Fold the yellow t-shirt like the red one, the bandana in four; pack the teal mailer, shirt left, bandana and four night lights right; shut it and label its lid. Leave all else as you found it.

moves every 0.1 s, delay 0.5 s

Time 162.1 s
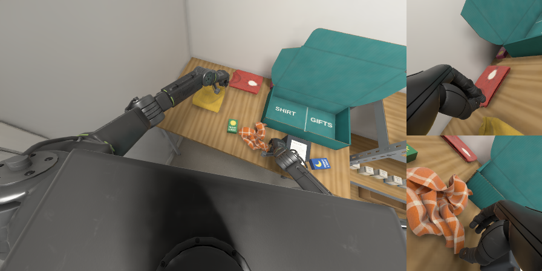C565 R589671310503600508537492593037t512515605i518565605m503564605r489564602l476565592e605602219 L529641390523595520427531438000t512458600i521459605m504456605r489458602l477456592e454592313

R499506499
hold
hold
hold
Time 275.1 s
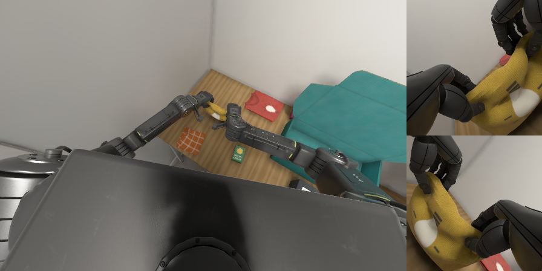C565 R533643347505592538511462592005t513533603i517551605m503551605r490548603l477547592e593600271 L508643361526592528438538431006t514468604i518449605m503449605r489452603l477452592e426612283

R503477494504495500500 L501477490503495498500
R503478491504494500500 L501478488503494498500
R503478489504494500500 L501478485503494498500
R503479487504494500500 L501479482503494498500
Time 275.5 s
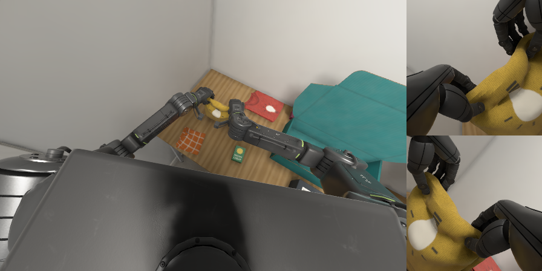C565 R533634346504591542509458590005t513533603i517551605m503551605r490548603l477547592e596598271 L508634359528591532441542431006t514468604i518449605m503449605r489452603l476453592e426613281

R503479485503494500500 L501479480503494498500
R502480483503494500500 L501480478503494498500
R502480482503494500500 L500480476504494498500
R502481480504494500500 L501481474504494498500
